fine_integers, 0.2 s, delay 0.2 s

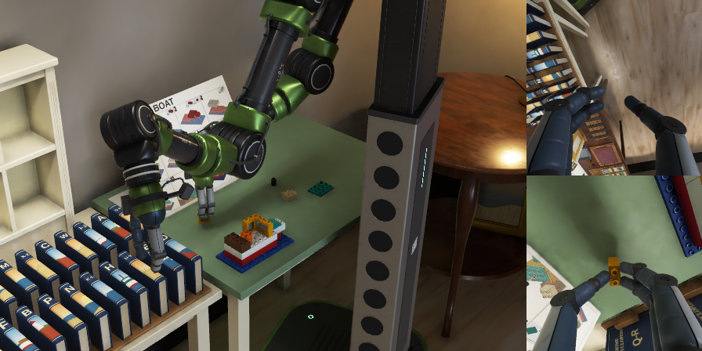R 354 178 803, 0 0 -100, -67 74 0, 11, tips 0 -14 145, 12 15 147, -12 14 147. L 115 782 1127, 0 0 -100, -77 64 0, 28, tips 0 23 145, 12 -22 147, -12 -21 146. Base. Camera -534 1718 1967, 36 -78 -51, -91 -42 1
35392,17835,80286,11266,-29317,57,1101,0,-1379,14497,1151,1492,14676,-1152,1373,14684,11472,78190,112689,13272,-28474,-29,2750,0,2305,14525,1152,-2161,14674,-1151,-2149,14642,0,0,0

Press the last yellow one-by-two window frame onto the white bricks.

26372,19778,87335,15044,-27487,116,0,0,-592,14200,1152,833,14445,-1151,611,14405,11430,78182,112696,13276,-28481,-24,2759,0,2277,14525,1151,-2170,14669,-1152,-2158,14637,11,-4,0
